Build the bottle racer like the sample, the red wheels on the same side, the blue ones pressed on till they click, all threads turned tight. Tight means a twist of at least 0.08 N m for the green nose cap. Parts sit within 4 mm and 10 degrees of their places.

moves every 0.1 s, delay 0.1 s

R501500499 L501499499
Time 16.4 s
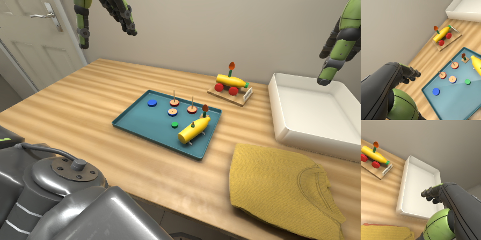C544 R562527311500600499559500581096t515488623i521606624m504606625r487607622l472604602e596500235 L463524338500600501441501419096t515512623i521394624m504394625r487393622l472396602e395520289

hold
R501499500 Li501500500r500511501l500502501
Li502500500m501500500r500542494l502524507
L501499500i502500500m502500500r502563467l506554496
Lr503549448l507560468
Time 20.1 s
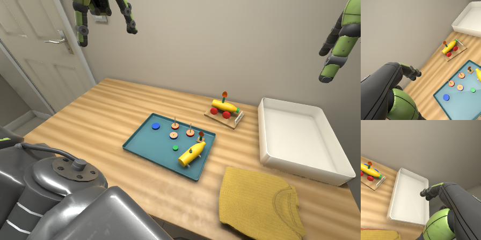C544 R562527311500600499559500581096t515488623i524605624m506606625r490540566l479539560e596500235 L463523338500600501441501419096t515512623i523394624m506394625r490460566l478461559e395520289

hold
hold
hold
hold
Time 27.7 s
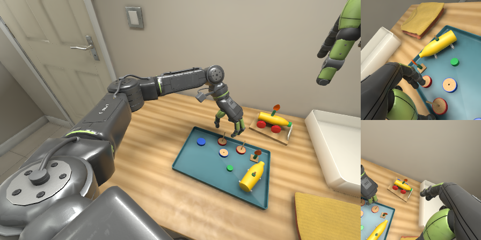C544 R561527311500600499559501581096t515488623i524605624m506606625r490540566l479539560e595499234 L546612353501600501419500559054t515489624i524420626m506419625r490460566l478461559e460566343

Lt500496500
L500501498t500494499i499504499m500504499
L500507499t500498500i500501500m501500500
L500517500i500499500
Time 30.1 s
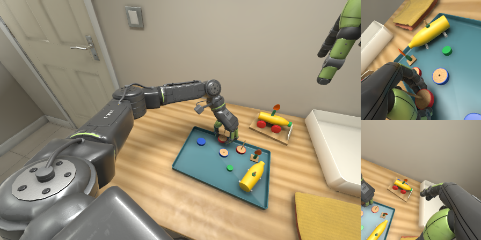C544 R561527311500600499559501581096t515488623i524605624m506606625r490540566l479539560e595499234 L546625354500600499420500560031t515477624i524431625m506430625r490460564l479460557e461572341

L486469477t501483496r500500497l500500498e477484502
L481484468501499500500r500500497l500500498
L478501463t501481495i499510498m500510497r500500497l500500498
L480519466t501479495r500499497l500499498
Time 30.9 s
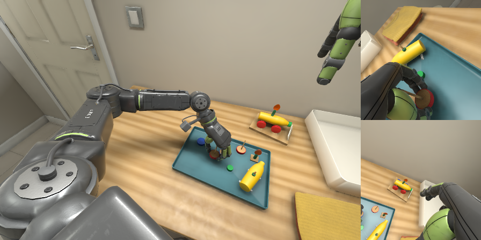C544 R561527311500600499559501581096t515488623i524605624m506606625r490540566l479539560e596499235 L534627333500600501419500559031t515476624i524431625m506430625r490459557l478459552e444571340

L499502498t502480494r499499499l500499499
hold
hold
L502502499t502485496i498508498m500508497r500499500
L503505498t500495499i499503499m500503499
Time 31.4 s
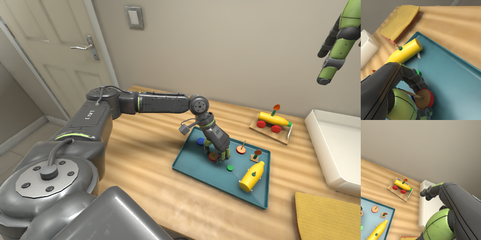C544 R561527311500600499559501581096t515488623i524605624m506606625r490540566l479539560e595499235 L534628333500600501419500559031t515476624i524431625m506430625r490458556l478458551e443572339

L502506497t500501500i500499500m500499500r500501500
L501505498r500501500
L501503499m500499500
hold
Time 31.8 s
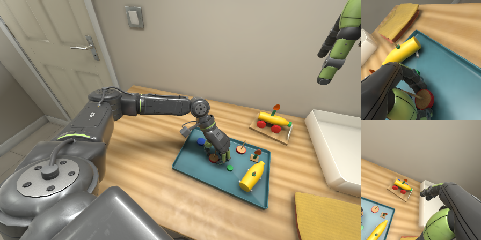C544 R561527311500600499559501581096t515488623i524605624m506606625r490540566l479539560e595499235 L534631332500600500419500559034t515478624i524430625m506429625r490459556l478458551e444574339

hold
hold
L500497499t500507500i500492500m500493500r500501502l501502502
L500495499t500508500i500490500m500491500r500501506l500501503
L500489499t500506500i500493500m500495500r500501505l501502506e498494501
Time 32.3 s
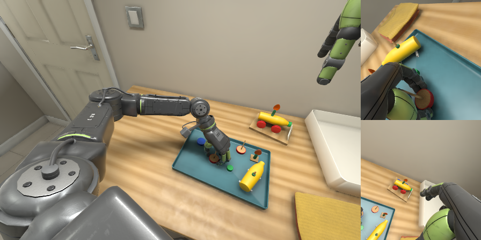C544 R561527311500600499559501581096t515488623i524605624m506606625r490540566l479539560e595499235 L534631332500600500419500559038t515480624i524427625m506426625r490459557l478459551e444573339

L500482499t500501500i500499500l500501504e499490502
L501469499m500501500r500500502e499486503
L504458500500499500500m500501500r500500502l500500502e502483504
L513453503500496500500r500500502
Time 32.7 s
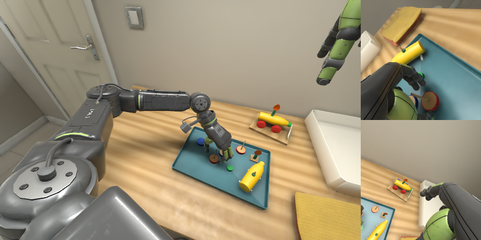C544 R561527311500600499559501581096t515488623i524605624m506606625r490540566l479539560e595499234 L535624332500600501419500559049t515485624i524421625m506421625r490460562l478460557e444569340

L523454507500492500500r500500502
L536464512500488501500r500500502l500500501
L546478516501485501500r500500502
L548499517501484500500
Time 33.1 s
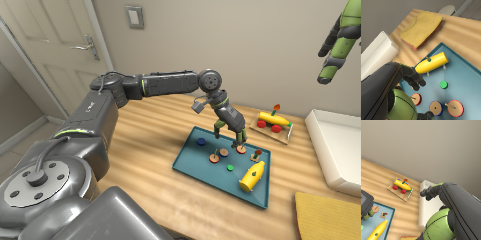C544 R562527311500600499559500581096t515488623i524605624m506606625r490540566l479539560e596499235 L547604337499600500412499547048t515485624i524422625m506422625r490460565l478460559e456561343

L543517515501485499500l501500501e533505499
L531523511500489499500e525507498
L519519506501493499500
L508512502
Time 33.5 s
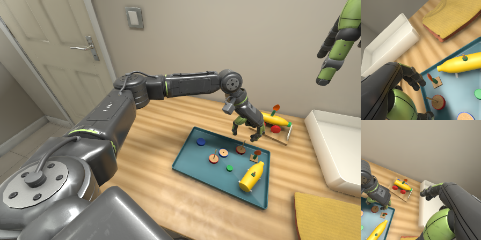C544 R561527311500600499559501581096t515488623i524605624m506606625r490540566l479539560e595499234 L562609343500600500405500531048t515485624i524422625m506422625r490460566l479460559e466563343

hold
hold
hold
hold
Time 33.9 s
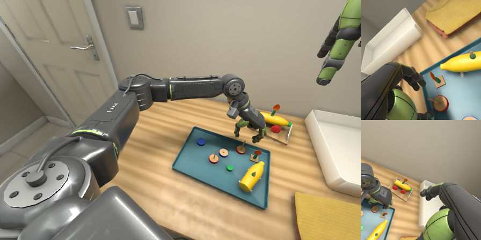C544 R561527311500600499559501581096t515488623i524605624m506606625r490540566l479539560e595499234 L564612344500600501404500528048t515485624i524422625m506422625r490460566l479460560e468565343

hold
L500505499
L500513498
L500524498499500500500
L500531498
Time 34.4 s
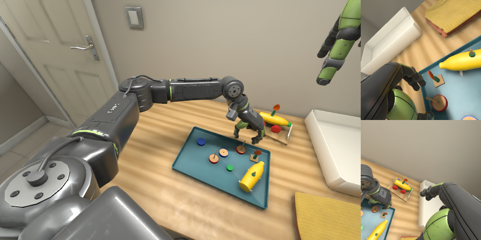C544 R561527311500600499559501581096t515488623i524605624m506606625r490540566l479539560e595499234 L564615344500600501404500528048t515485624i524422625m506422625r490460566l479460560e468566342

L500531497
L500526497
L500518498
L500510499
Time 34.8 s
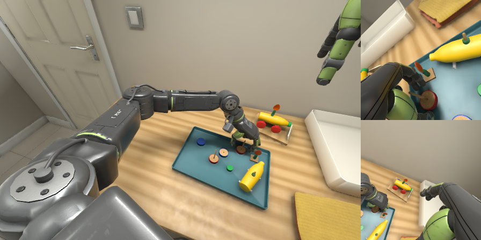C544 R561527311500600499559501581096t515488623i524605624m506606625r490540566l479539560e595499234 L564628344500600500404500528048t515485624i524422625m506422625r490460566l479460560e468573341

L500503499
L500500499
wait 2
L500500499t500495500i500505500m500505500
L500501499
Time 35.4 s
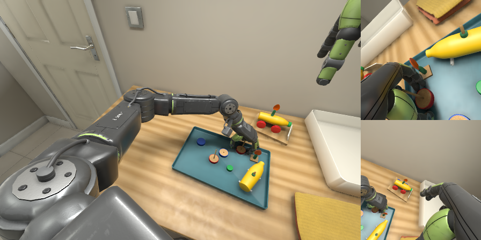C544 R561527311500600499559501581096t515488623i524605624m506606625r490540566l479539560e595499234 L564631344500600500404500528048t515485624i524422625m506422625r490460566l479460560e469574341

Li500505500m500505500
Lt500496500i500505500m500505500
L499500499i500505500m500505500
L499499499t500496500i500506500m500505500e501496501
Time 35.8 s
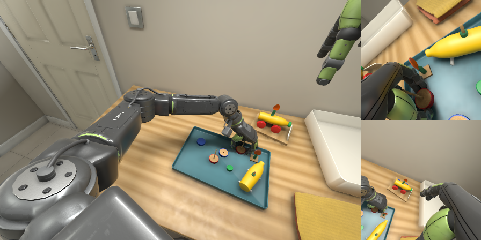C544 R561527311500600499559501581096t515488623i524605624m506606625r490540566l479539560e595499235 L564632344500600500404500528035t515479624i524429626m506429625r490460566l479460560e469575341

L499494499t500501500i499506500m500500499
L499488499501501500500t501495499i499502499m500502499
L497476498501504501500t501485497i499504498m500505498r500500497l500500498
L492465496502508502500t502482496i499505498m500507498
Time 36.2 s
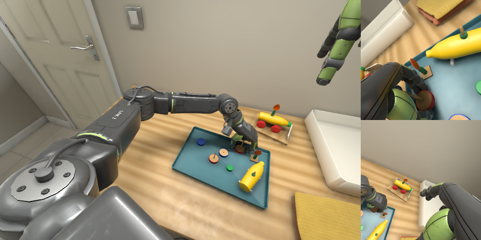C544 R561527311500600499559501581096t515488623i524605624m506606625r490540566l479539560e595499234 L564629344500600500404500529033t515479624i524431625m506431625r490460566l479460560e468571341

L484459492504516504500t501485497i499507499r500500497l501500497
L477458489505524506500t501485497i499508499m500508498r500500497
L471462487504529506500t501484496i499509498m500509497r500500497l501500498
L468469486503533506500t501481495i499510497m500510497r500500497l500500498e496483502
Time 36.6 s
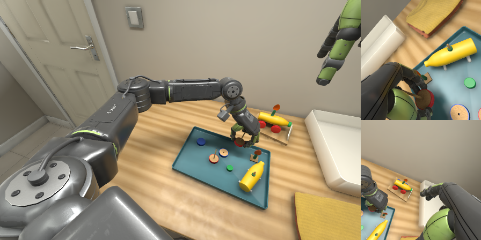C544 R561527311500600499559501581096t515488623i524605624m506606625r490540566l479539560e595499234 L557614341495600506413493549031t515477624i524431626m506431625r490460563l479460556e466565343

L467479486502534505500t501479494i499511497r500500497l500500498e495488501
L466489486501535504500l500500498e497493501
L466502486499535503500m499510497r500499497l500499498
L466512487497534503500m499511496l500499498
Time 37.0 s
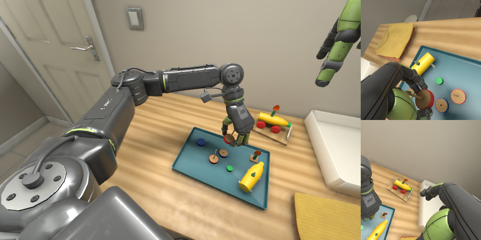C544 R561528311500600499559501581096t515488623i524605624m506606625r490540566l479539560e595500235 L543605336494599514448485584031t514477624i524432625m507431625r490460559l479460554e464560343

L466522487495534502500
L466532487493534501500
L469539488492531500500t503479495r499499499l500499499
L473540490492526500500e495518497
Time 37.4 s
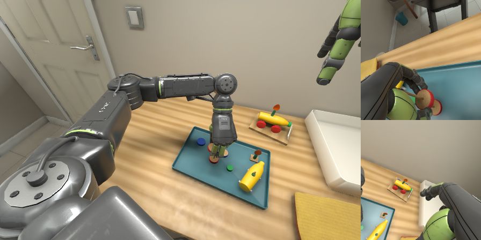C544 R561527311500600499559501581096t515488623i524605624m506606625r490540566l479539560e595499235 L527616329499600508503492600031t514477624i524432625m506431625r490459557l479459552e459568342

L480532493494519500500
L488520495496512500500r500498499
L494509497498506500500
hold
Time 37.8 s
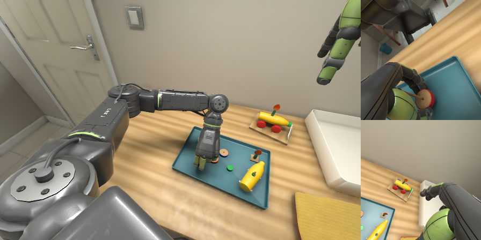C544 R561527311500600499559501581096t515488623i524605624m506606625r490540566l479539560e595499234 L520628327501600500528500596031t515477624i524432625m506431625r490458556l478458551e458572341

hold
hold
L501503498t501489498i499505499m500505499
L501506498t500501500i500501500m500501500
L501506498t500501500i500499500m500499500
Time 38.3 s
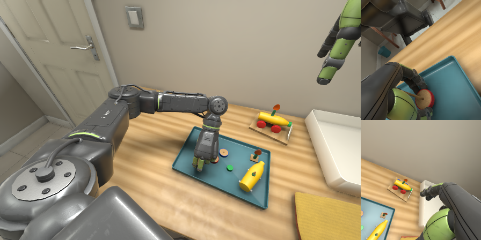C544 R561527311500600499559501581096t515488623i524605624m506606625r490540566l479539560e595499235 L520629327501600500528500596031t515477624i524432625m506431625r490457556l478458551e458572341

L500505498
hold
L500500499
hold
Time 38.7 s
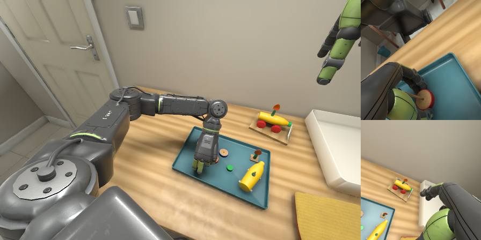C544 R561527311500600499559501581096t515488623i524605624m506606625r490540566l479539560e595499235 L520632326501600500528500596035t515480624i524430625m506430625r490457556l478458551e458574341

hold
Rt500505501i500493501m500494500 L500498499t500505500i500493500m500494500r500501501l500500501
Rt500512501i500485501m500488500 L500495499t500510500i500486500m500487500r500502504l500502504
Rt500512501i500486501m500488500 L500490499t500509500i499489500m500489500l500501503
Rt500513500i500489500m500488500 L500484499t500504500i499495500m500495500r500501506l501501505
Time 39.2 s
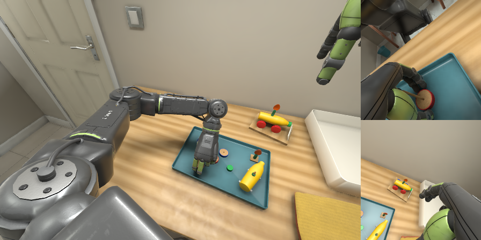C544 R561527311500600499559501581084t515497624i524593626m506597625r490540566l479539560e595499235 L520631326501600500528500596051t515486624i524420626m506421625r490459558l478460553e458573341

Rt500512500i500489500m500488500 L501473498r500501505l500500503
Rt500512500i500491500m500488500 L503462498500498500500i500501500r500500504l500500503
Rt500506500i500499500m500497500l500501499 L510458497497492498500r500500502e500484503
Rt501522497i499491499m500491498r500501498l501501498 L518460495494485496500r500500502e499487502
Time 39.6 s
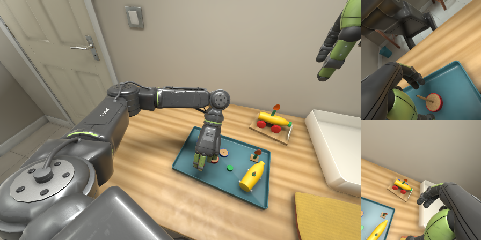C544 R561527311500600499559501581058t515510624i524582626m506584625r490540566l479539560e595499234 L520620326501600500527499596055t515488624i524418626m506418625r490460564l478460557e458569342

Rt500504500i500497500m500497500r500501500l500500499 L527467494490478495500l501500501e500494501
Rt501519496i499487498m500487497r500500498l500500499 L533475493487472494500e499501500
Rt499491501i501503500m500501501r500500501l500500501 L536485492484470494500l500501501e497510498
L536494492482471494500l500501501e496515497
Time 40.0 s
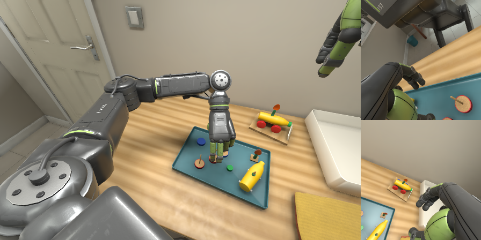C544 R561527311500600499559501581037t516524623i523575625m506576624r490540565l479539559e595499235 L531606324510599488497512599055t515488624i524419626m506418625r490460566l479460559e457566343

L536505491481472494500e496520496
Ri500502500 L536515491480473494500
L535524491479475494500
L532529492479478494500
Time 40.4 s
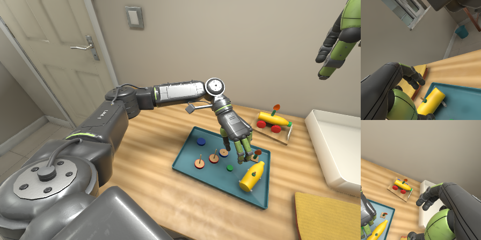C544 R561527311500600499559501581050t515514624i524579625m506579625r490540566l479539560e595499235 L548607320528591468460541582055t515488624i524419626m506418625r490460566l478461559e456574341

L524525494484483495500
L516519495489489497500
L508510496
L502503497499499499500
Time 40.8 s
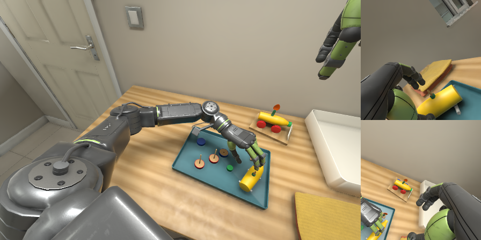C544 R561527311500600499559501581050t514514624i524579625m506579625r490540566l479539560e595499234 L559616318543579456446562557055t515488624i524419626m506418625r490460566l478461559e457588336

hold
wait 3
R500499498
R500498497
hold
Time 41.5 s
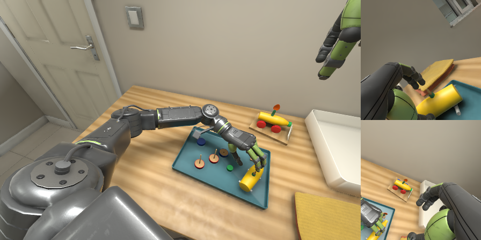C544 R561527311500600499559501581050t514514624i524579625m506579625r490540566l479539560e595499235 L560617318545578456446563556055t515488624i524419626m506418625r490460566l478461559e457589336

hold
hold
L503505498
L505510496
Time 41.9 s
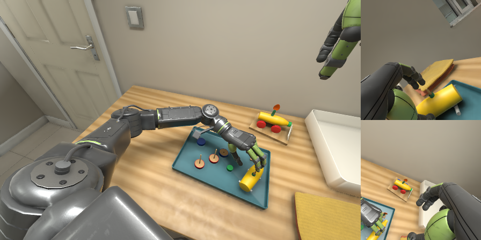C544 R561527311500600499559501581050t514514624i524579625m506579625r490540566l479539560e595499234 L560618318545578456446563556055t515488624i524419626m506418625r490460566l478461559e457589335

L508515493500499500500e508506497
L510517491e510507496
L508514492e509507496
L504509494
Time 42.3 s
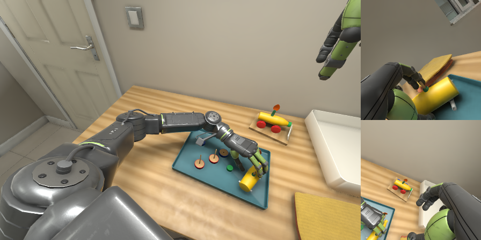C544 R561527311500600499559501581050t514514624i524579625m506579625r490540566l479539560e595499234 L564625315545578456445563555055t515488624i524419626m506418625r490460566l478461559e460592334

hold
hold
hold
L501499499
R501498497 Lt500495500i500505500m500505500
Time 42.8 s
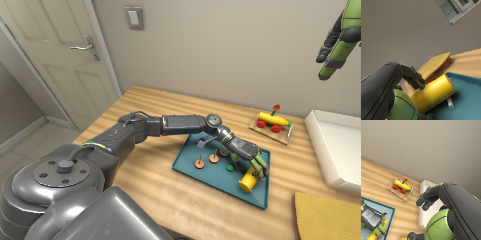C544 R561527311500600499559501581050t514514624i524579625m506579625r490540566l479539560e595499234 L564626315545578456445563555055t515488624i524419626m506418625r490460566l478461559e461593333

R504494492 L501500498
R508488485 L501500498t500495500i500505500m500505500
R514481474 L501500498t500496500i500505500m500505500
R519477466 Lt500496500i500506500m500505500
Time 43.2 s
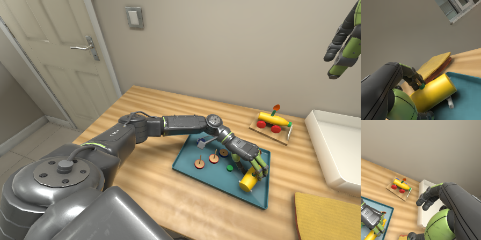C544 R564524307500600499559501581050t515514624i524579625m506579625r490540566l479539560e598499229 L565627315545578456445563555044t515483625i524424626m506424625r490460566l478461559e462593333

R517481469 Lt500496500i500506500m500502500
R512489479 L500498499t500496500i500500499m500499500
R506495490 L500495500t500495499i500503499m500502499
L499488500500500501500t501487497i499507498m500507498r500500498l501500498
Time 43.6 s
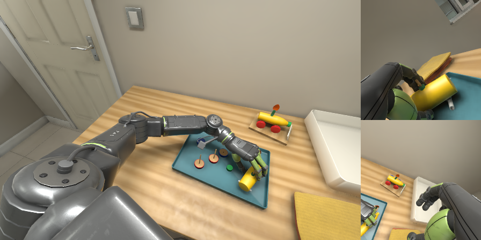C544 R570517297500600500559500581050t515514624i524579625m506579625r490540566l479539560e602499223 L565627315545578456445563555039t515481625i524428626m506426625r490460566l478461559e461593334

L497478500503500502500t502480495i499512498m500511497r500500497
L493469501508500504500t502479495r500500497l501500497
L488463502515501508500i499512498m500510497r500500497e490458518
R499499498 L484462502521501512500r500500497l501500498
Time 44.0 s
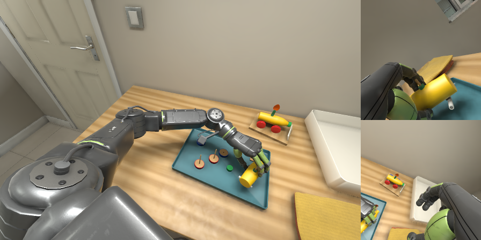C544 R571517296500600499559501581050t515514624i524579625m506579625r490540566l479539560e602499222 L563619315542581460443558558036t515479624i524429625m506428625r490460563l479461557e459588336

L481465503526502515500t502479495r500500497l500500498
L479470503528503516500r500500497l500500498
L478476503528503517500
L478482504528504518500r500499498l500499498e512452502
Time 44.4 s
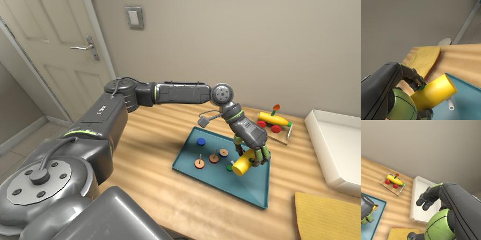C544 R571517296500600499559501581050t515514624i524579625m506579625r490540566l479539560e602498222 L555605317522597492437521575036t515479624i524429625m506428625r490460560l479461554e457564343

L479489504528505519500
L479494503527505520500
L479502503526505521500r499499498l500499499
L479507503526506521500
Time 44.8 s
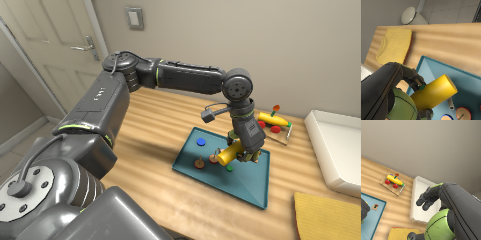C544 R571518296500600499559501581050t515514624i524579625m506579625r490540566l479539560e602499222 L544601321495595532443471577036t515479624i524429625m506428625r490459558l479460552e464547343

L479511503524506521500e532481492
L481514503521506519500r500498499l500499499e531485491
L486513502516505515500e526494493
L491509501510503510500
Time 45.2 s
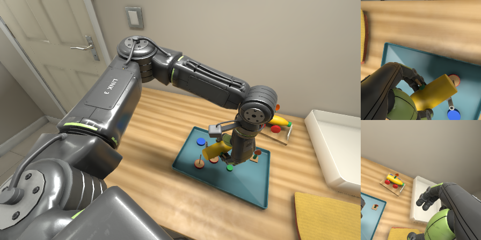C544 R571517296500600499559501581050t515514624i524579625m506579625r490540566l479539560e602498222 L534604324472572564465431563036t515479624i524429625m506428625r490458556l478459551e477538341

L495504500505501505500
L498501500
hold
L499499499
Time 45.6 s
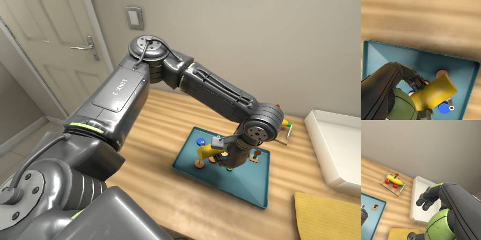C544 R571517296500600499559501581050t515514624i524579625m506579625r490540566l479539560e602499222 L532607324467562571474422556036t515479624i524429625m506428625r490457556l478458551e482538339

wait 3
R499499499
hold
hold
R498499499
R497501500500499501500
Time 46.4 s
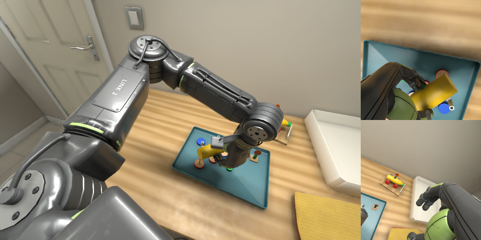C544 R570517296500600499559501581050t515514624i524579625m506579625r490540566l479539560e602498222 L532607324467563571473422557036t515479624i524429625m506428625r490457556l478458551e482538339

R494504502499497504500
R491508504499496507500e502504503
R487511506498495510500e503505504
R483514507498493513500e505508506
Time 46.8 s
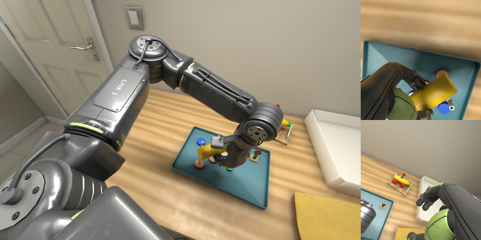C544 R566520298490599497554508584050t515514624i524579625m506579625r490540566l479539560e603500223 L532607324467563571473422557036t515479624i524429625m506428625r490457556l478458551e481538339

R478516508497491516500e507510508
R474517508497491519500e507512509
R469516508497491522500e508514511
R466516507496490525500e508517513 Lt503479495m499509498
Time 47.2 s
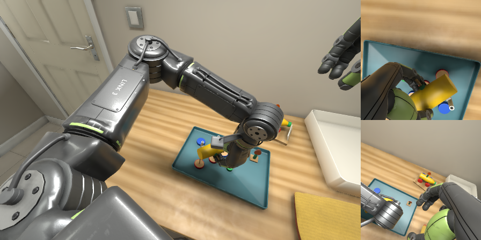C544 R556527301468594490541523588050t515514624i524579625m506579625r490540566l479539560e605503226 L532607324467563571473422557036t515479624i524429625m506428625r490457556l478458551e481538339

R463513506495490528500e508518514
R461509506494492530500e508520515
R460504506493494533500e508522516
R462498508493496536500e508525516
